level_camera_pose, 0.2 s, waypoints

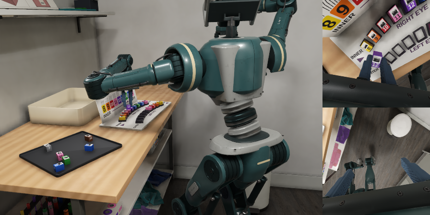R 350 179 1649, 0 100 0, 89 0 46, 110. L -177 398 1375, 0 100 0, 93 0 37, 19. Base. Camera 1314, -1 29 96, 100 4 0
R587545662500600500589500546110 L456599594500600500593500537019 B500500500

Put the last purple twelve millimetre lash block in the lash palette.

L466602608500600500567500574016
